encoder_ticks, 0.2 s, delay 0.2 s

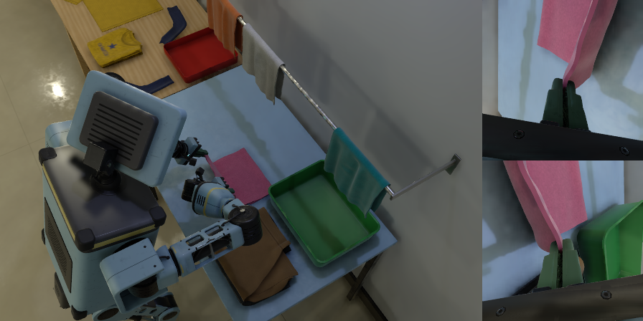R joints 104 4 -119 107 32 -83 31, 468 19 115, 72 0 -70, 70 0 72, 3. L joints 90 56 -107 128 12 -69 5, 467 231 111, 71 -1 -70, -70 1 -71, 3. Torso joints 466. Base. Camera 45 -789 1730, 28 47 -84, 86 -51 -1
3233,2094,693,3267,2413,1099,2398,3,3067,2682,831,3505,2184,1263,2104,3,466,0,0,2048

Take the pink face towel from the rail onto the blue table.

3190,2075,658,3260,2379,1090,2438,0,3009,2678,813,3498,2114,1261,2138,0,465,0,0,2048
